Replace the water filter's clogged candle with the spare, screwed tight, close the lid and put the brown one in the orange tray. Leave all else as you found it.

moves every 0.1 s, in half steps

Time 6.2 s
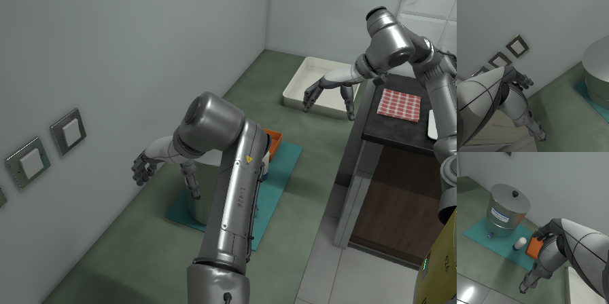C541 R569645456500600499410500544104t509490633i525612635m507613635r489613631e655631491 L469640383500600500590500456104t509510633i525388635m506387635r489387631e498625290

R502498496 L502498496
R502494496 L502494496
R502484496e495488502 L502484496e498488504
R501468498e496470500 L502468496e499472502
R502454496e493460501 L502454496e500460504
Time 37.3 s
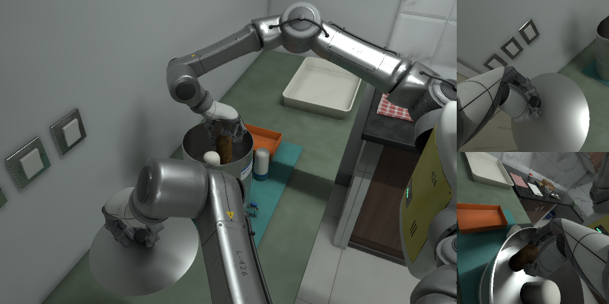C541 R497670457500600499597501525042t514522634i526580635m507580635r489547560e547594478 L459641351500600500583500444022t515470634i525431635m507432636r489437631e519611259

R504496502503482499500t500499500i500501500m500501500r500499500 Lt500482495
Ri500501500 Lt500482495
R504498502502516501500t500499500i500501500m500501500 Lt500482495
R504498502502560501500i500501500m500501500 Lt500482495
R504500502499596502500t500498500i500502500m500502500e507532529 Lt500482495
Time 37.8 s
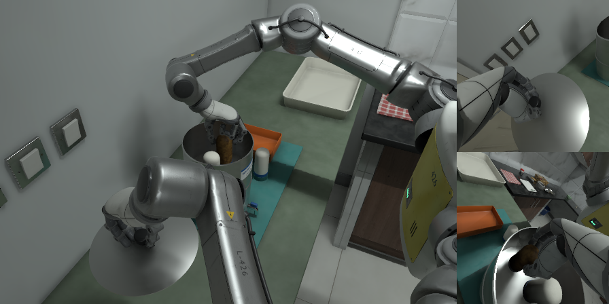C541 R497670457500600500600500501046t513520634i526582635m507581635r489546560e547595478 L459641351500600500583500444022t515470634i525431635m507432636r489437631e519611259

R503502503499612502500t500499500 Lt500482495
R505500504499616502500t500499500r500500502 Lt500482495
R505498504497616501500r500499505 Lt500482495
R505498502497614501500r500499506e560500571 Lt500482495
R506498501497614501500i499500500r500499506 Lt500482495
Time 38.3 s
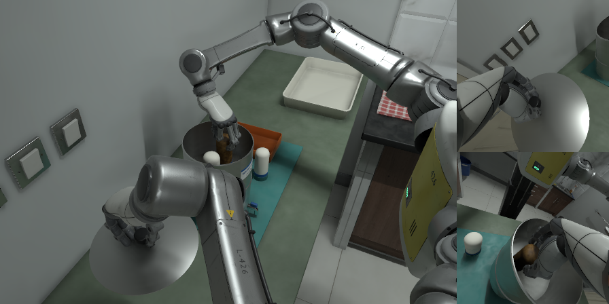C541 R497670457501600502552501415048t513519634i526583635m507583635r489545566e558598494 L459641351500600500583500444022t515470634i525431635m507432636r489437631e519611258

R504498500497616503500r500499506 Lt500482495
R504498502497616503500 Lt500482495
R504498502497616503500e584466548 Lt500482495
R504496502498616504500 Lt500482495
R504496500498598504500t501503500i500497500m500497500r500500501 Lt500482495
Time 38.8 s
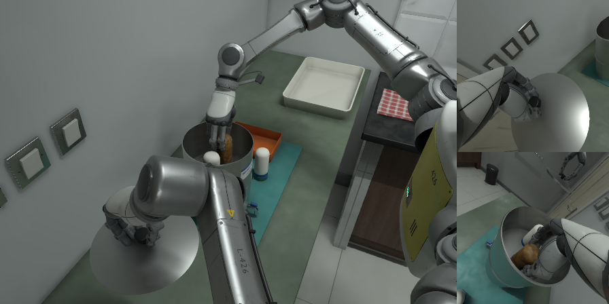C541 R497670458501600501453501412048t513519634i525583635m507583635r489544571e579589508 L459641351500600500583500444022t515470634i525431635m507432636r489437631e519611258

R503496497498554504500t501505500i500495500m500495500 Lt500482495
R503498497498518504500m500495500 Lt500482495
Rt500507499m500497499 Lt500482495
R502500501500484500500t502520496i499493499m500493498r500500497 Lt500482495
R504498502500440500500t503530492i499488497m499488496 Lt500482495
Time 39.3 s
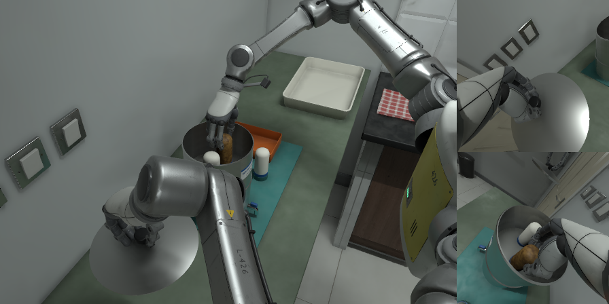C541 R497670457500600500448501414041t514522634i525580636m507580635r489544570e583586508 L459641351500600500583500444022t515470634i525431635m507432636r489437631e519611259

R502498501500404500500t502526493i499489497m499489496r500500497 Lt500482495
R501498498500388500500t502524494i499487497m500487496r500500497 Lt500482495
R502498496500384500500t501521495i499488498m500489497r500500497e404538444 Lt500482495
R503498497501384498500t501519496r500500497 Lt500482495
R503498497503384499500t501518496i499489498m500490497r500501497 Lt500482495
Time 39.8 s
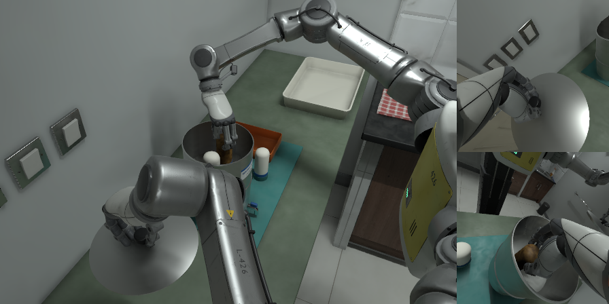C541 R497670457499600499546500411041t514523634i526580635m506580635r489544565e565597500 L459641351500600500583500444022t515470634i525431635m507432636r489437631e519611259

R503498499503386499500t501517496i499490498r500501497 Lt500482495
R503498499503386497500t501516497i499491499m500492498r500501497 Lt500482495
R504498500503386497500t501515497r500501497e436498417 Lt500482495
R504496500503386499500t500515497i499492499 Lt500482495
R504496502504384500500t500515497m500493498r500501498 Lt500482495
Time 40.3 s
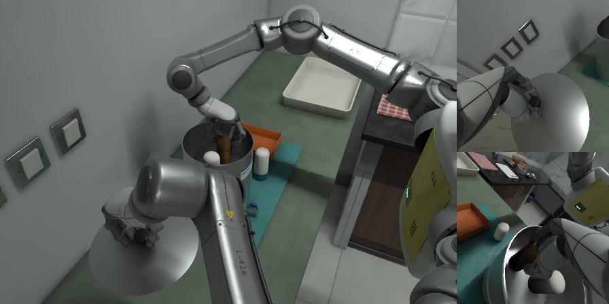C541 R497670457500600498600500493041t514522634i526580636m507579635r489546561e549597482 L459641351500600500583500444022t515470634i525431635m507432636r489437631e519611259

R504496502504402500500t500509499i499495499m500496499r500501500 Lt500482495
R504496502503446499500t500502500i500499500m500499500r500500501 Lt500482495
R504498502503482499500t500499500i500501500m500501500r500499501 Lt500482495
Lt500482495
R502498501502516501500i500501500m500501500 Lt500482495
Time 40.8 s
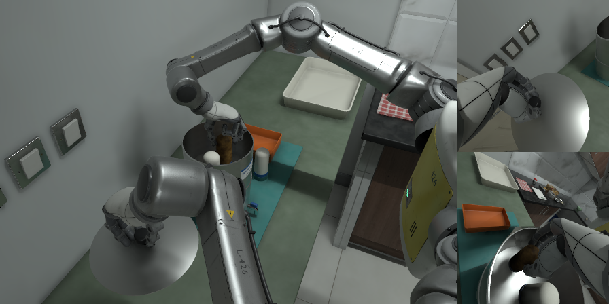C541 R497670457500600500596500527045t514520634i526581636m507581635r489545561e547594477 L459641351500600500583500444022t515470634i525431635m507432636r489437631e519611259

R502498501499558502500t500499500i500501500m500501500 Lt500482495
R504500502499596502500t500498500i500503500m500503500e508530530 Lt500482495
R505500504500614500500i500503500 Lt500482495
R505500504500616500500i500502500m500501500r500500501 Lt500482495
R505500502497614501500i500500499r500499505 Lt500482495
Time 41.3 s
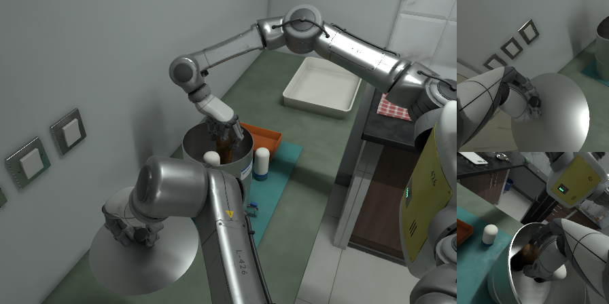C541 R497670457500600501582501443049t513518634i526584636m507584636r489545562e551599486 L459641351500600500583500444022t515470634i525431635m507432636r489437631e519611259

R505498502497616503500i500499500r500499506 Lt500482495
R505496502497616503500r500499506e573488572 Lt500482495
R505498502497616501500r500499505 Lt500482495
R504498500497616501500 Lt500482495
R503496499498616504500r500500502 Lt500482495
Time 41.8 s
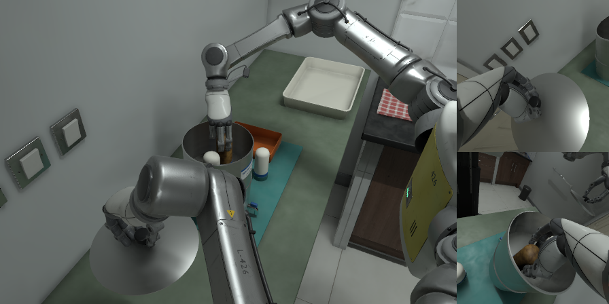C541 R497670457501600501492501400049t513518634i526583636m507583636r489543570e571595504 L459641351500600500583500444022t515470634i525431635m507432636r489437631e519611258

R504496500498616504500r500500501 Lt500482495
R504496500496598505500t500503500i500497500m500497500 Lt500482495
R504496500496554505500t501505500i500494500m500495500 Lt500482495
R503498499499518502500 Lt500482495
Rt500508499i499496499m500497499 Lt500482495
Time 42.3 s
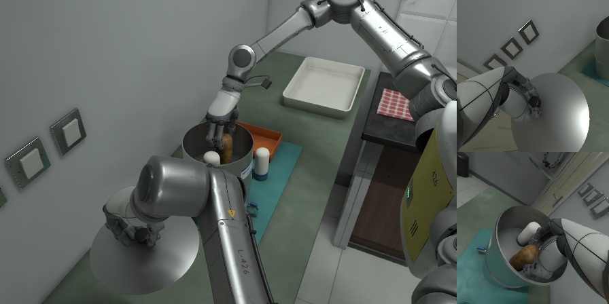C541 R497670457501600500440500420043t514520634i526580636m507580636r489543571e583587509 L459641351500600500583500444022t515470634i525431635m507432636r489437631e519611259

Rt501518496i499492498m500492497r500501497 Lt500482495
Rt502527493i498489497m500489496r500500497 Lt500482495
Rt502524494m500490497r500500497 Lt500482495
R503498499499482502500t502523495m500489497r500500497 Lt500482495
R503498499500440500500t501521495r500500497e463536494 Lt500482495
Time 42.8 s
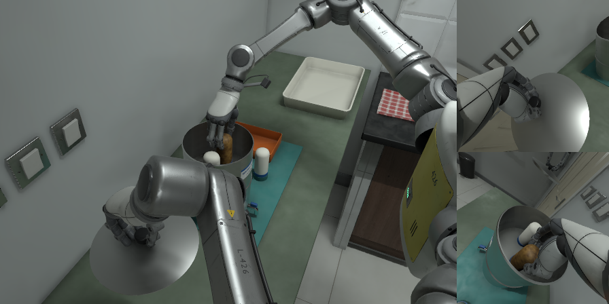C541 R497670457500600500449500414041t514523634i526579635m507579635r489544567e583588509 L459641351500600500583500444022t515470634i525431635m507432636r489437631e519611259

R503498499500404500500t501520495i499490498m500490497r500501497 Lt500482495
R501498498500388500500t501518496m500491497r500501497 Lt500482495
R501498498500386500500t501517497i499491499m500491498r500501497 Lt500482495
R503498499501386498500t501516497r500501497e402528430 Lt500482495
R503498499503386499500t500516497m500492498 Lt500482495
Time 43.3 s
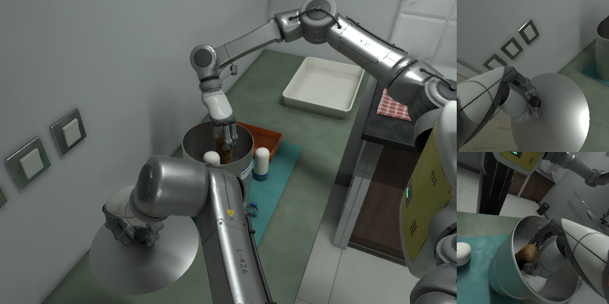C541 R497670457499600499545499411041t514522634i526580636m506580635r489545562e565598500 L459641351500600500583500444022t515470634i525431635m507432636r489437631e519611259

R503498499503386499500t500515497r500501498 Lt500482495
R503498499503386499500t500514498i499492499m500493498r500501499 Lt500482495
R503498499505386498500t500513498i499493499r500501499 Lt500482495
R503498499504384500500t500512498 Lt500482495
R503496499504386500500t500512498i499494499m500494499e466472434 Lt500482495
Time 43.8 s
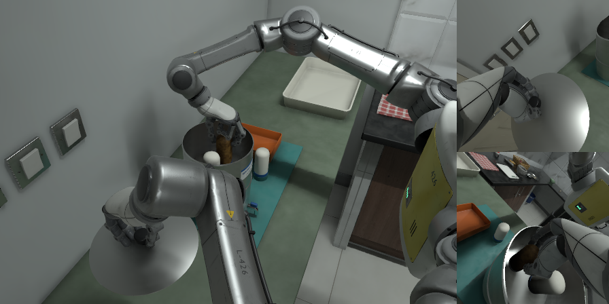C541 R497670457499600498600501494041t514522634i526579636m506580635r489546560e549598483 L459641351500600500583500444022t515470634i525431635m507432636r489437631e519611259

R502496501504402500500t500507499i500496499m500496499 Lt500482495
R504498502503446499500t500501500i500499500m500499500 Lt500482495
R504498502t500499500i500501500m500501500 Lt500482495
R504498502502498501500 Lt500482495
R504498502502516501500t500499500i500501500m500501500 Lt500482495
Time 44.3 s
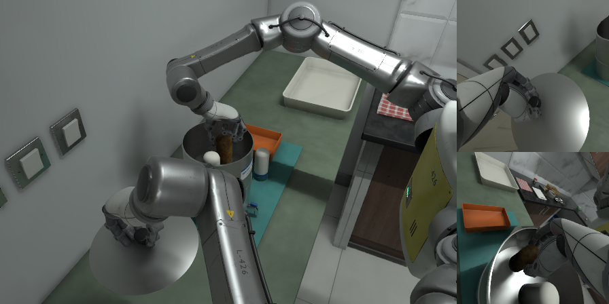C541 R497670457500600499596500527045t514520634i526581636m506581636r489546560e547594477 L459641351500600500583500444022t515470634i525431635m507432636r489437631e519611259

R504498502502558501500i500501500m500501500 Lt500482495
R504500502500596500500t500497500i500503500m500503500 Lt500482495
R503500503499612502500m500502500 Lt500482495
R504500506499616502500r500499502e534518557 Lt500482495
R505500504499616502500r500499505 Lt500482495
